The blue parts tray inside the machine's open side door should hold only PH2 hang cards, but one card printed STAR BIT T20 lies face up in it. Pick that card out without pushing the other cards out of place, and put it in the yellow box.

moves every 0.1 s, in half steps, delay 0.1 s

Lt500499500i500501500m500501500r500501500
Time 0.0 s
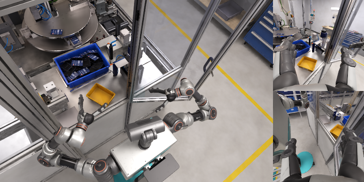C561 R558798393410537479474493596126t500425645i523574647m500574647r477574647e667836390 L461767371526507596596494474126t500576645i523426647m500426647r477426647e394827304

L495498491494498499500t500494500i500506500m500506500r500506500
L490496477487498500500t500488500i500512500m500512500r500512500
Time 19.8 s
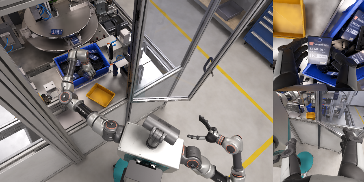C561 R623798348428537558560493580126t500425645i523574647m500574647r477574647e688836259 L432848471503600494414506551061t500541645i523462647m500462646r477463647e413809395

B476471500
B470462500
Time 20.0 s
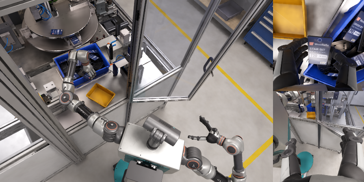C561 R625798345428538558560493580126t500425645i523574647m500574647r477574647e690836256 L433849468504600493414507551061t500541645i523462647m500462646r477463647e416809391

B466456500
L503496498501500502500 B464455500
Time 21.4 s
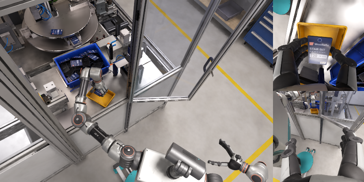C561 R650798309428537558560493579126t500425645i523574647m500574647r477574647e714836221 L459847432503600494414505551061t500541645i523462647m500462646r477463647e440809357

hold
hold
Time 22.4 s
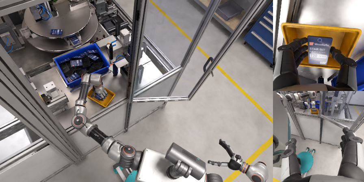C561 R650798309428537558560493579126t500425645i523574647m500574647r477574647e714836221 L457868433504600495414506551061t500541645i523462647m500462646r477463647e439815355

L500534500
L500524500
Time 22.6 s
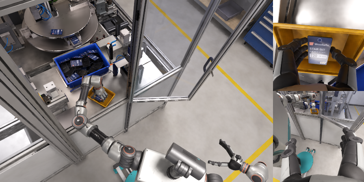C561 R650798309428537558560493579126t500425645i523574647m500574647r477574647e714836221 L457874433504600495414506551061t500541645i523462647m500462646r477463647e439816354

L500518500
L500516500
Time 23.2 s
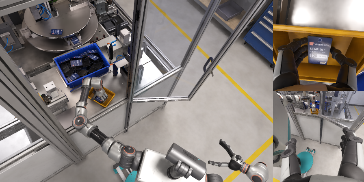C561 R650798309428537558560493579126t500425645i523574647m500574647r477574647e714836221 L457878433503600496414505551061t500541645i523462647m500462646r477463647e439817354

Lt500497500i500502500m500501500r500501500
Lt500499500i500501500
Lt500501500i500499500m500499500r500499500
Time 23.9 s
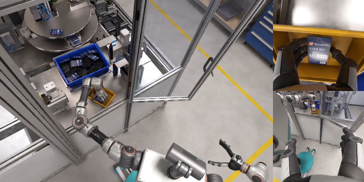C561 R650798309428537558560493579126t500425645i523574647m500574647r477574647e714836221 L458878433503600496414505551064t500542645i523460647m500460646r477461647e439817354

Lt500505500m500498500
hold
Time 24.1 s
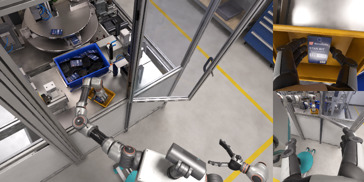C561 R650798309428537558560493579126t500425645i523574647m500574647r477574647e714836221 L458878433503600496414505551067t500543644i523459647m500458646r477459647e439817354

Lt500505501
L498502501t500506501i500498500m500498500r500498500
L498486501t500509501i500496500m500496500r500495500
L498464501t500508500i500496500m500497500r500496500
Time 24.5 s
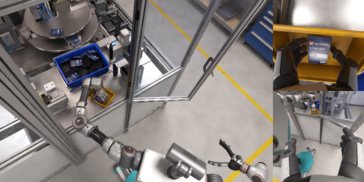C561 R650798309428537558560493579126t500425645i523574647m500574647r477574647e714836221 L458878433503600496414505551070t500545645i523458647m500458646r477458647e439817354

L500438500t500502500
L500420500t500501500i500496500m500496500r500496500
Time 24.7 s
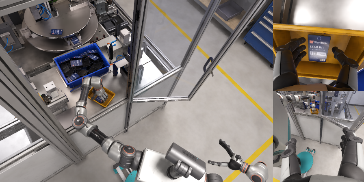C561 R650798309428537558560493580126t500425645i523574647m500574647r477574647e714836221 L457875433504600495414505551077t500550645i523456647m500455646r477455647e439816354

L497410502t500503500i500493500m500493500r500493500
L495408506
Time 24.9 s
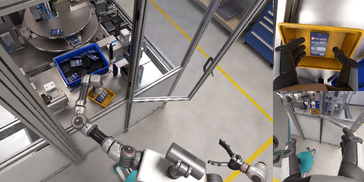C561 R650798309428537558560493579126t500425645i523574647m500574647r477574647e714836221 L457866433504600495414506551079t500551645i523454647m500454647r477454647e438814354

L491414515
L488424517
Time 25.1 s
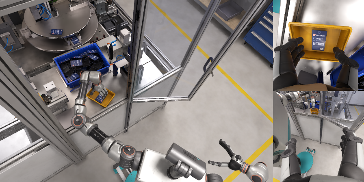C561 R650798309428537558560493579126t500425645i523574647m500574647r477574647e714836221 L457855433504600496414506551085t500552645i523450647m500450647r477450647e439811356

L491442515
L493460510
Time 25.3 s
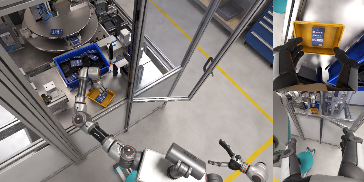C561 R650798309428537558560493579126t500425645i523574647m500574647r477574647e714836221 L455847435504600495414506551087t500553645i523449647m500449647r477449647e441809359

L496480505
hold
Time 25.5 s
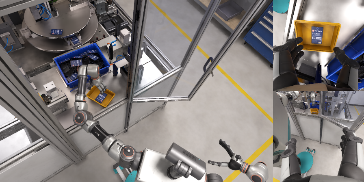C561 R650798309428537558560493579126t500425645i523574647m500574647r477574647e714836221 L455842437504600495414506551087t500553645i523448647m500448647r477448647e442808361

hold
hold
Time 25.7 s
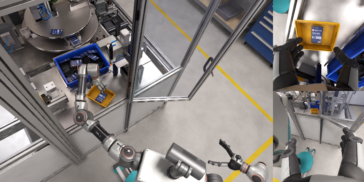C561 R650798309428537558560493579126t500425645i523574647m500574647r477574647e714836221 L455841437504600495414506551088t500553645i523448647m500448647r477448647e443807361

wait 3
L499502498
hold
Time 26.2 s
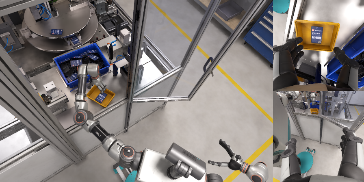C561 R650798309428537558560493579126t500425645i523574647m500574647r477574647e714836221 L455841437504600495414506551088t500553645i523448647m500448647r477448647e443807361

L500500500
hold
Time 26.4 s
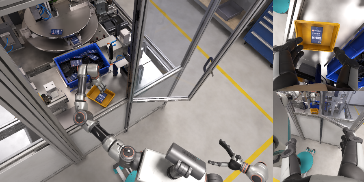C561 R650798309428537558560493579126t500425645i523574647m500574647r477574647e714836221 L454841437504600495414506551088t500553645i523448647m500448647r477448647e442807361

hold
hold
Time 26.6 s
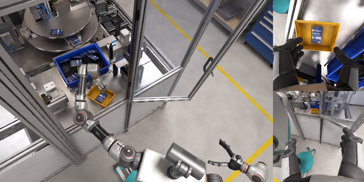C561 R650798309428537558560493579126t500425645i523574647m500574647r477574647e714836221 L454841437504600495414506551088t500553645i523448647m500448647r477448647e442807361

hold
hold
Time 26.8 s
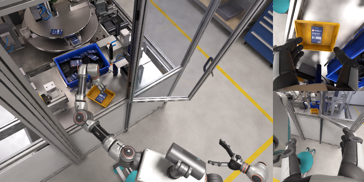C561 R650798309428537558560493579126t500425645i523574647m500574647r477574647e714836221 L455841437504600495414506551088t500553645i523448647m500448647r477448647e442807361

hold
hold
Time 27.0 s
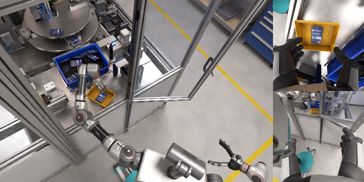C561 R650798309428537558560493579126t500425645i523574647m500574647r477574647e714836221 L454841437504600495414506551088t500553645i523448647m500448647r477448647e442807361

done
